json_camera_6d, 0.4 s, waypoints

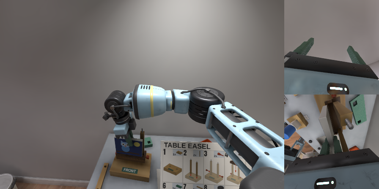R -50 211 537, 23 88 41, 16 -45 88, 14. L -482 -241 200, -4 -43 90, -75 61 26, 110. Base. Camera 655, 0 -89 -46
{"right": {"position": [-0.050, 0.211, 0.537], "rotation": [-0.959, 0.139, 0.247, 0.161, -0.447, 0.880], "gripper": 0.014}, "left": {"position": [-0.482, -0.241, 0.200], "rotation": [0.665, 0.662, 0.345, -0.745, 0.615, 0.258], "gripper": 0.110}, "base": [0.000, 0.000, 0.000]}

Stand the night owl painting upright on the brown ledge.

{"right": {"position": [-0.051, 0.214, 0.540], "rotation": [-0.956, 0.153, 0.250, 0.157, -0.454, 0.877], "gripper": 0.013}, "left": {"position": [-0.480, -0.241, 0.200], "rotation": [0.665, 0.663, 0.345, -0.746, 0.613, 0.259], "gripper": 0.110}, "base": [0.000, 0.000, 0.000]}
